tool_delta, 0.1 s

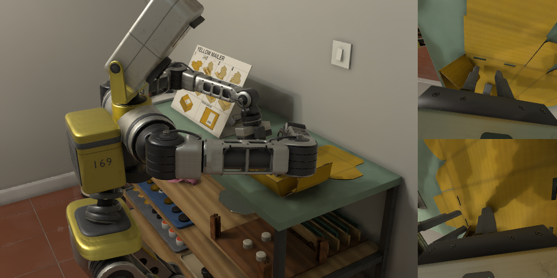R 204 735 1349, -13 87 47, 48 48 -74, 0. L 147 717 1407, 16 95 -26, 85 0 52, 36. Base. Camera 751, -1 41 91, 100 3 0

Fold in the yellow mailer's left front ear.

R498506508499499500500 L486488506500496499500 B500500500
